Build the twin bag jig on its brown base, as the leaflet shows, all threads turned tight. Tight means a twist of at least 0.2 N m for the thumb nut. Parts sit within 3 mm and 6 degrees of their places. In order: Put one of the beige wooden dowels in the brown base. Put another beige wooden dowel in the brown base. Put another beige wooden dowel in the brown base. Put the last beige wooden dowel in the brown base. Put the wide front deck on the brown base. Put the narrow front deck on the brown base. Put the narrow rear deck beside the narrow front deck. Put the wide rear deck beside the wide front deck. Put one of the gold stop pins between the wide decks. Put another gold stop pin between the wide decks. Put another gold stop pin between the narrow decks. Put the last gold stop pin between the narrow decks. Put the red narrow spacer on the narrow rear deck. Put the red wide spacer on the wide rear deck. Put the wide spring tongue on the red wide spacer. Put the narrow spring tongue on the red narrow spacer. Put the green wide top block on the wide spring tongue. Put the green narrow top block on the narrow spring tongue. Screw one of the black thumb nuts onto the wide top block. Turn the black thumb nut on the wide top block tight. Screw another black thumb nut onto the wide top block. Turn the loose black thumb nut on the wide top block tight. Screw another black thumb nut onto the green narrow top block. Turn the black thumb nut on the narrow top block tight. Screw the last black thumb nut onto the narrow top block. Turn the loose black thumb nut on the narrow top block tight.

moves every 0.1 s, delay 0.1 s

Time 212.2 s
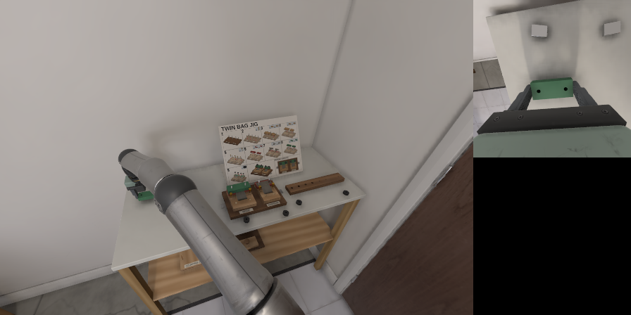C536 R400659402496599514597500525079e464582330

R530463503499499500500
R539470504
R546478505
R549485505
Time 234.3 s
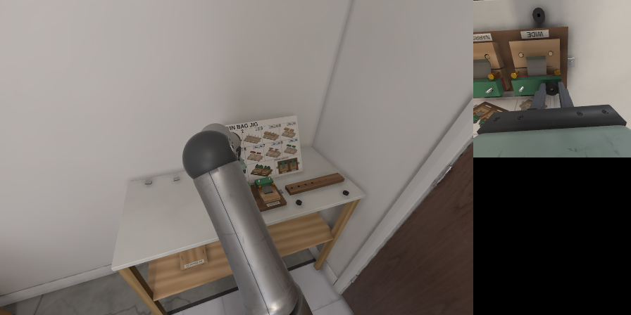C536 R494651402500600500406500467024e487551322

hold
hold
R500500500500499500510
hold
hold
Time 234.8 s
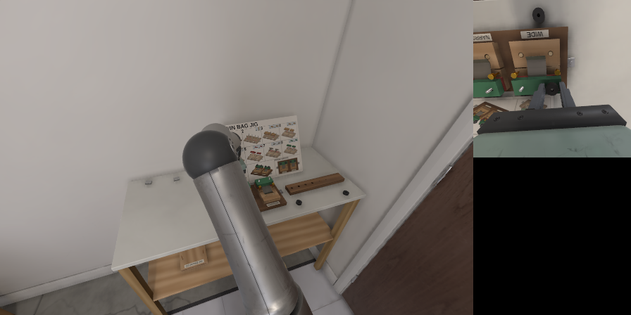C536 R494651402500600500406500467034e487550322

hold
R500501501500491500500
R500501501500468500500
R500500501501450500500
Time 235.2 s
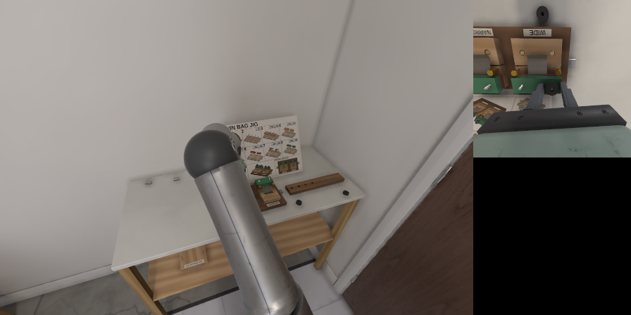C536 R494651402500600500422500438034e489550323

R500499501501445500500
R499500500500444500500
R500500500500444499500
R500499501500444499500
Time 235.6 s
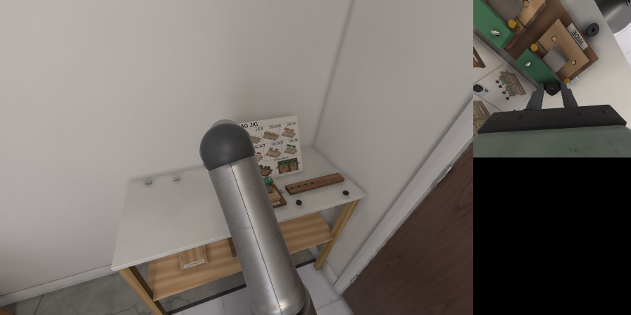C536 R494651403500600501497501400034e496547324

R500500500500444500500
R500501500500444500500
R500500500500444500500
R500499500500444500500
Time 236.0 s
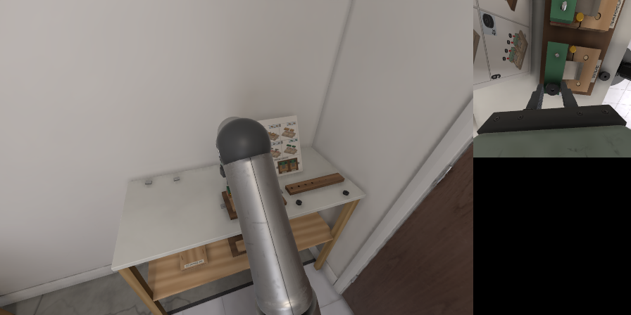C536 R494651403500600501575501434034e504546325

R500500500500444500500
R500500500500444499500
R500500500500444499500
R500500500500444500500
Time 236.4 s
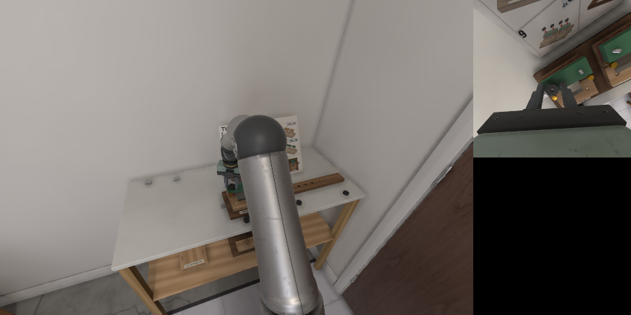C536 R494651403500600501599500515034e511545327

R500500500500444500500
R500500500500444500500
R500500500500444500500
R500500500500444499500
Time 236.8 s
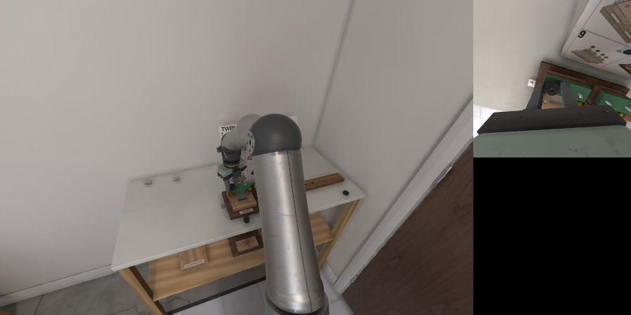C536 R494651403499600501553500585034e518545328

R500500500501444499500
R500500500500444500500
R500500500500444500500
R500500500500444500500
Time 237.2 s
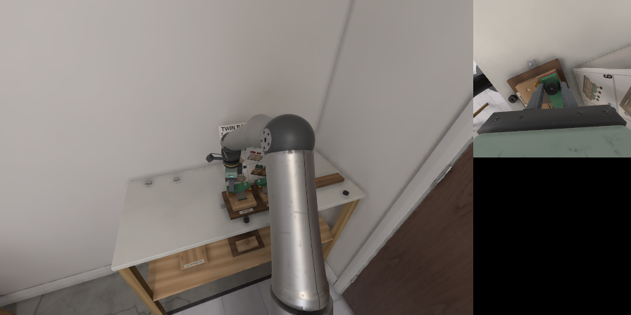C536 R494651403499600501469499595034e525547330

R500501499500443500500
R500501500500444500500
R500500500501444500500
R500500500501444500500
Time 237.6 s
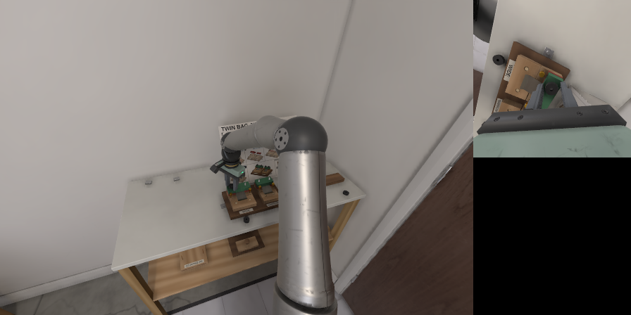C536 R494651403499600501412499547034e532549332

R500500500500444499500
R500500500500453499500
R500500500500475500500
R500500500500493501488
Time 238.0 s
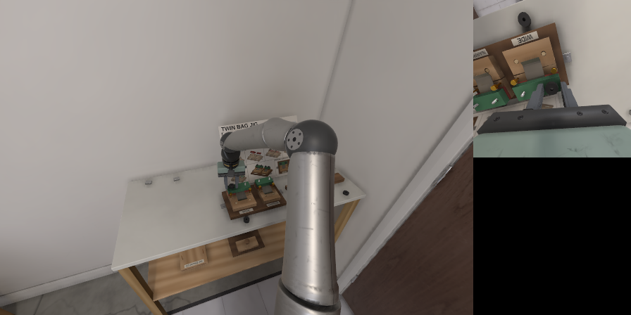C536 R494651403500600500401500483034e537552334

hold
hold
hold
R500500500500510500495
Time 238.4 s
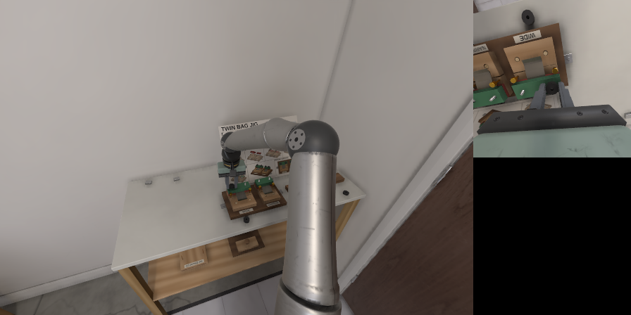C536 R494651403499600500401499485025e538552334

R500500500500532500500
R500500500500549500500
R499500500500555500500
R499500500500556500500
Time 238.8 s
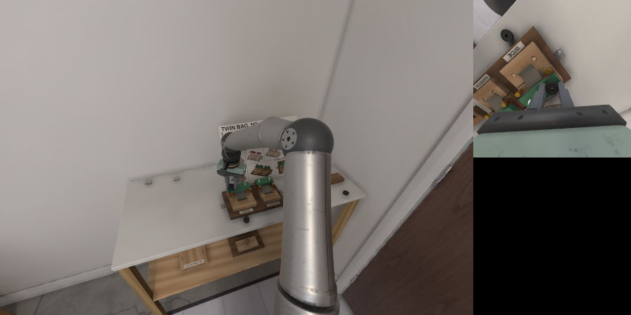C536 R494651403500600501417499555025e532549332

R499500500500557501500
R499500500500557501500
R499500500500556500500
R499500500499556500500
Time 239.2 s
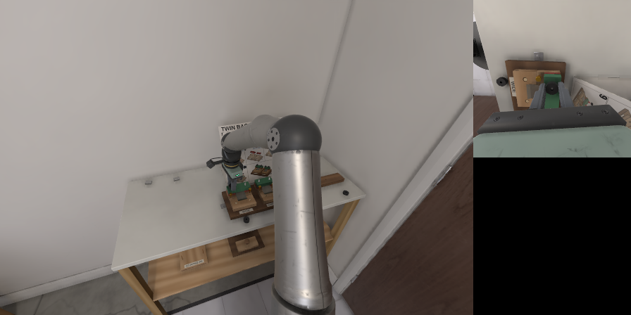C536 R494651403500600501479499598025e525546330

R498500501500556501500
R498500501500556501500
R499500501500556501500
R499500501500556500500
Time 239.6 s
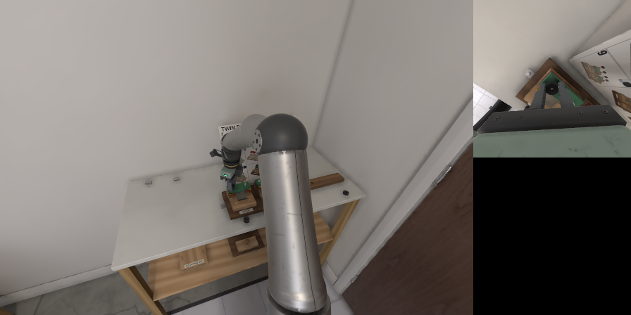C536 R494651402499600501561500579025e518545328

R499500501500556500500
R499500501500556501500
R500500500500556501500
R500500500500556500500
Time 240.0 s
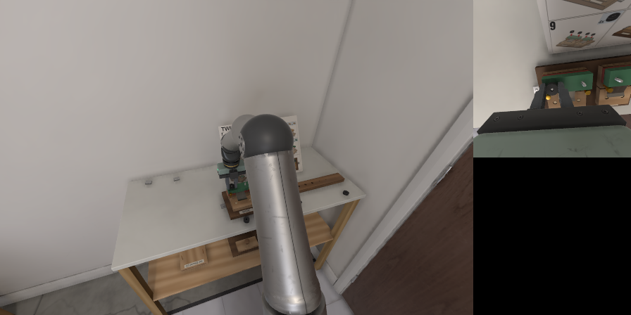C536 R494651403499600501600501505024e511545326

R500500500500557500500
R499500500500557501500
R499500500500556501500
R499500500500556501500
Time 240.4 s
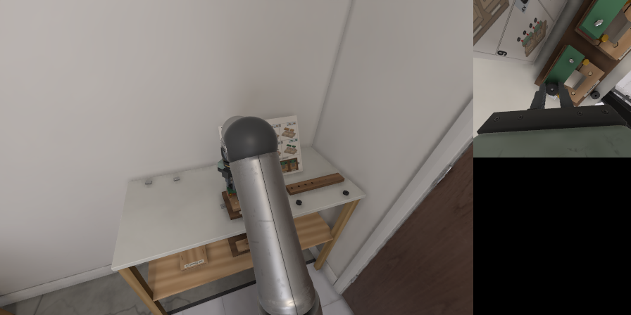C536 R494651402500600501559501419024e503546325

R499500500500556500500
R499500501500556500500
R499500501500556501500
R499500501500556501500
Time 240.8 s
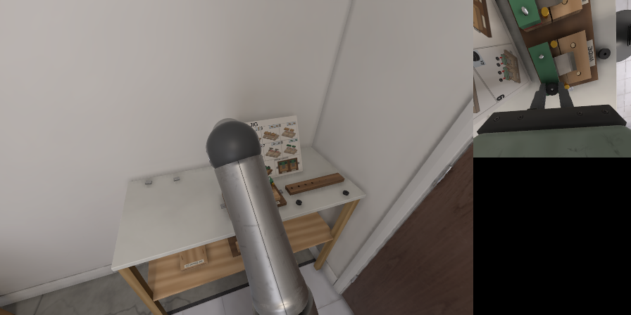C536 R494651402500600501487501401024e496547324

R499500501500556500500
R499500501500556500500
R499500501501556500500
R499500501501548500500
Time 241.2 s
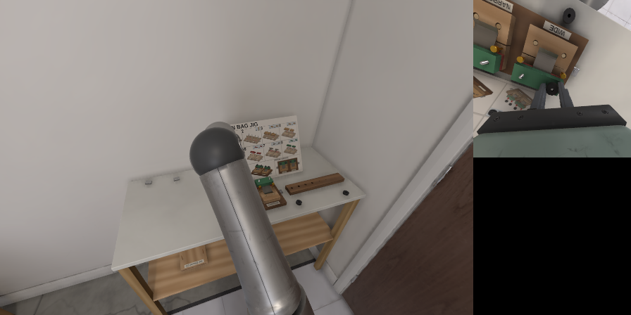C536 R494651402500600500411500454024e488550322

R499500501500525500500
R499500501500507500500
hold
hold
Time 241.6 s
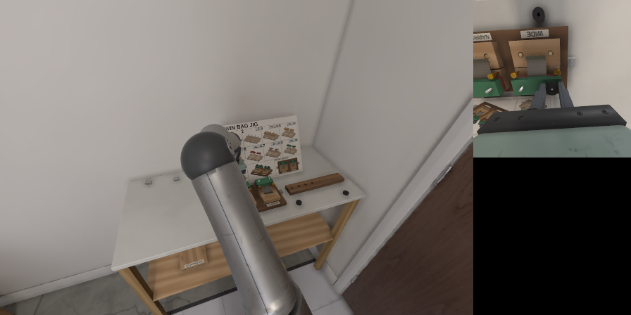C536 R494651402500600500406500467024e486551322

R500500500500500500500
hold
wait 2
R500500500500499500510
hold
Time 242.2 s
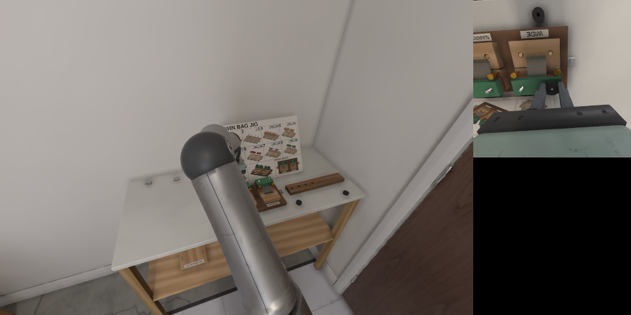C536 R494651402500600500406500467031e486551322

R500500500500500500500
hold
R500500500500494500500
R500500501500472500500
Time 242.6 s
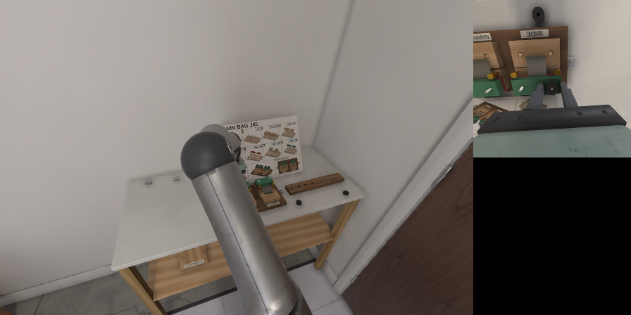C536 R494651402500600500407500463034e486551322

R500500501501452500500
R500500500500445500500
R500500500500444500500
R500500501500444500500
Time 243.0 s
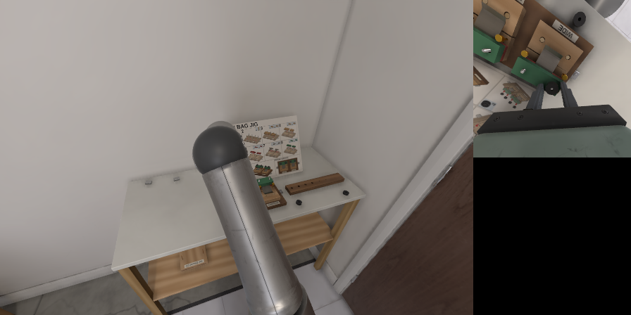C536 R494651403500600501462501408034e494548323

R500500500500444500500
R500500500500444500500
R501500500500444500500
R500500500500444500500
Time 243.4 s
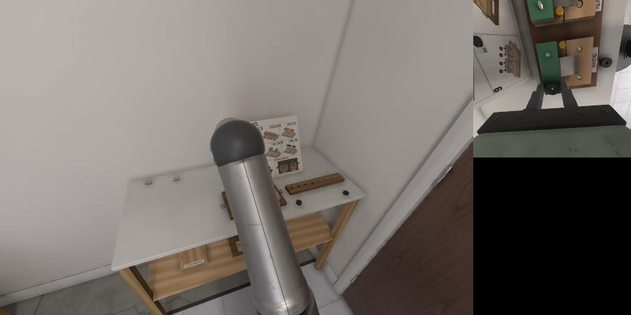C536 R494651403500600501546501411034e501546325

R500500500500444500500
R500500500501444499500
R500500500501444499500
R500500500500444500500
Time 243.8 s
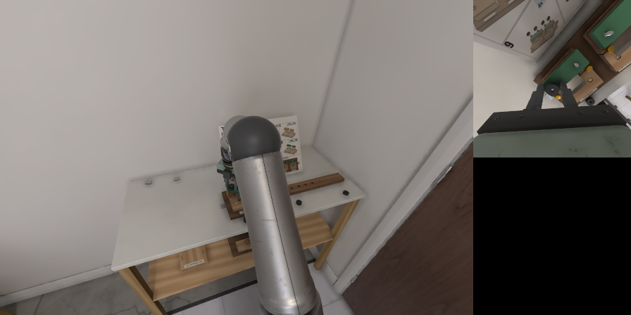C536 R494651403500600502599500489034e508545326

R500500500499444500500
R500500500500444499500
R499500500500444500500
R500500500500444500500
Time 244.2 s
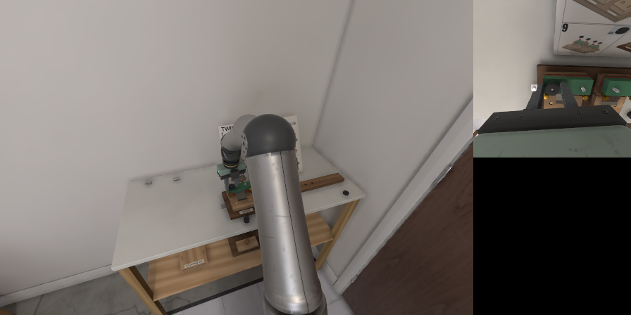C536 R494651403499600501580500560034e515545328

R501500500500444500500
R500500499500444500500
R500500500501444500500
R500500500501444499500
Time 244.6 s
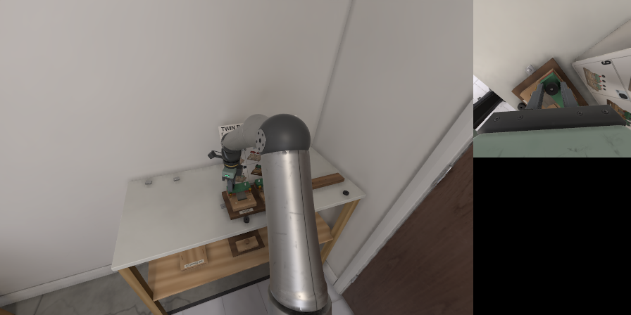C536 R494651403499600501505499600034e523546330

R500500500500444499500
R500500500500444500500
R500501500500444500500
R500500500500443500500
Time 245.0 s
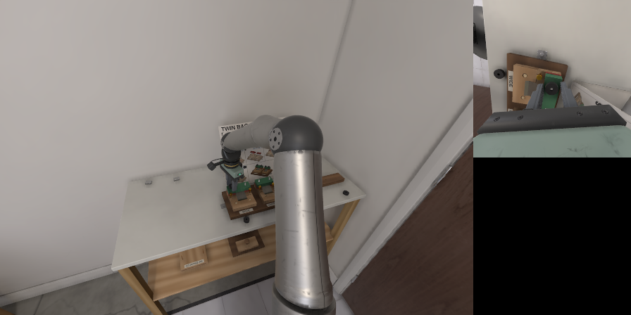C536 R494651403500600500420500560034e530548332

R500500500501444500500
R500500500501444500500
R500500500500449500500
R500500500500470500500
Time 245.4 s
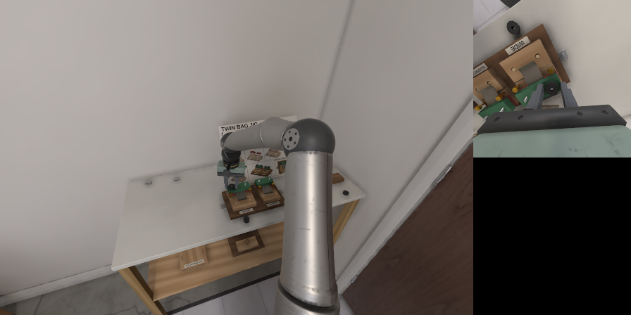C536 R494651403499600500401500486034e537551334

R500500500500491500488
hold
hold
hold
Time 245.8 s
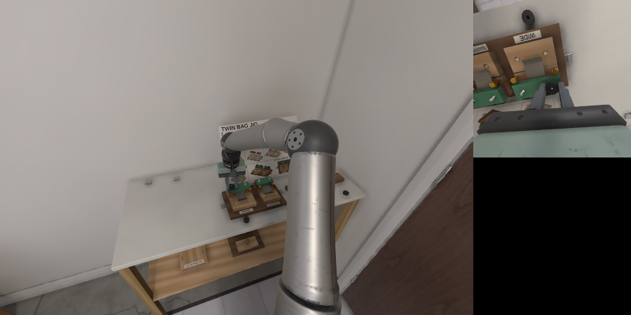C536 R494651403500600500402500483025e537551334

R500500500500506500500
R500501500500527500495
R500501500500547500500
R499501500500555500500
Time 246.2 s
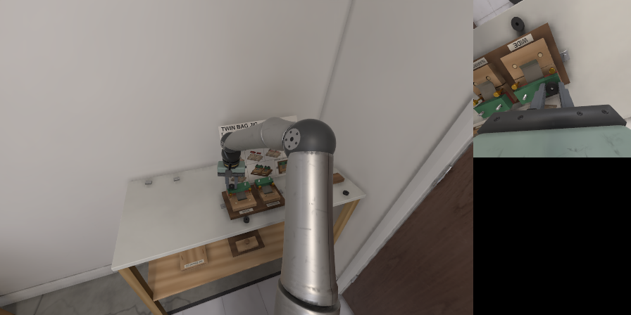C536 R494651403500600501405499532025e534550333

R499501500500556501500
R499501500500556501500
R499501500500556500500
R499501500499556500500
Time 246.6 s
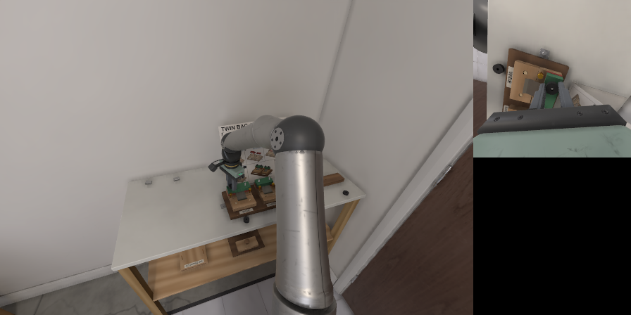C536 R494651403500600501464499593025e526547331

R499501500500556501500
R499501501500556501500
R499501501500556500500
R499500501500557500500
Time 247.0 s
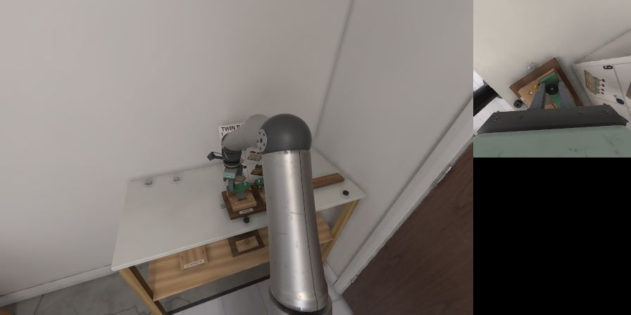C536 R494651402499600501548499588025e519546329

R499500501500557501500
R499500501500556501500
R499500501500556500500
R499500501500556500500
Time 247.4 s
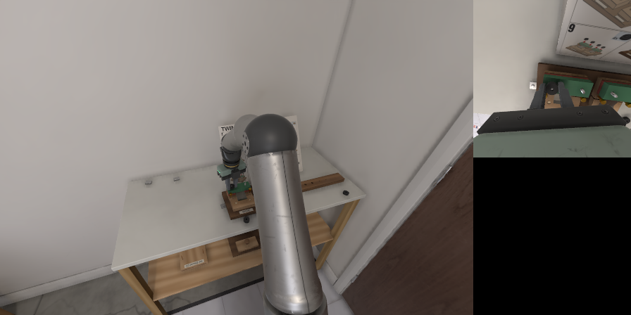C536 R494651402500600501598500519025e512545327

R499500501500556500500
R500500501500556501500
R500500501500556501500
R500500501500557500500
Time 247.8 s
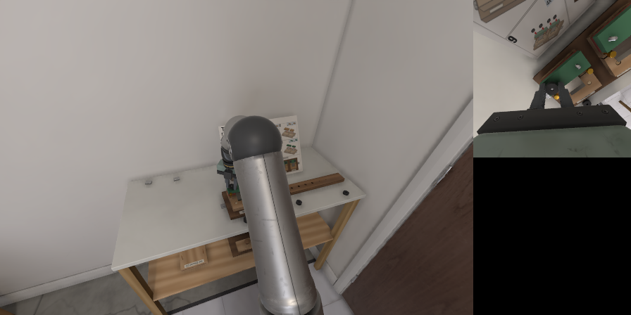C536 R494651402499600501585501447025e505546325

R500500501500557500500
R500501501500556500500
R500501501500556500500
R500500501500556500500
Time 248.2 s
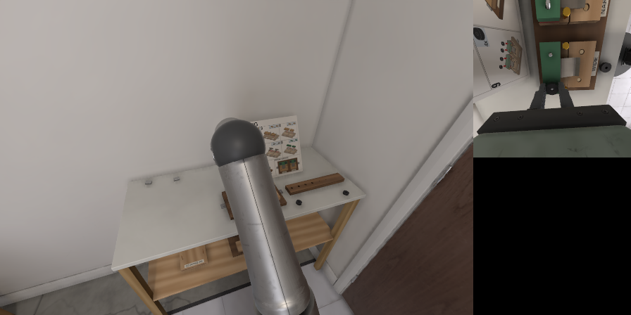C536 R494651402500600500502500400025e498547324

R500500501500556500500
R500500501500556500500
R500500501500556500500
R500500501500556500500
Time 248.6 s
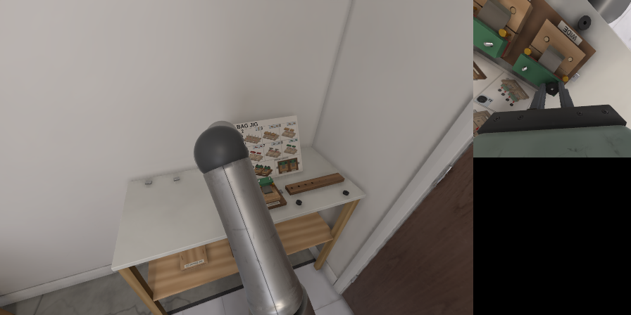C536 R494651402500600500433500426025e490550323

R500500501501551500500
R500500501501530500500
R500500500500510500500
hold
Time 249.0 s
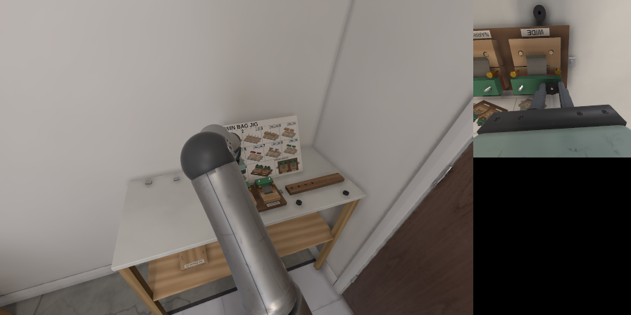C536 R494651403500600501406500467024e486551322

hold
R500500500500499500510
hold
hold
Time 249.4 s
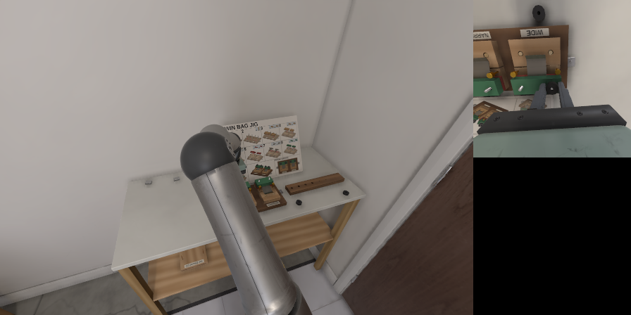C536 R494651403500600501406500466024e486551322

hold
hold
hold
R500500500500495500500
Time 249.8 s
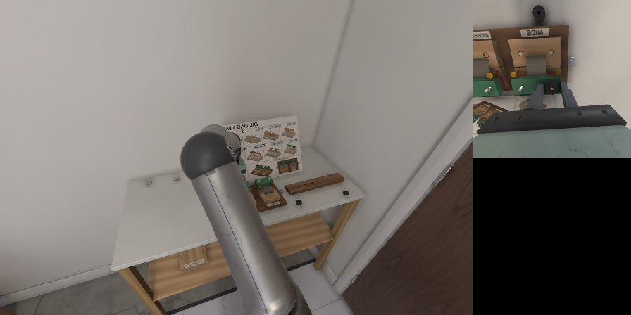C536 R494651403500600501406500466034e486551322

R500501500500474500500
R500500500500454500500
R501500500500447499500
R500500500500445499500
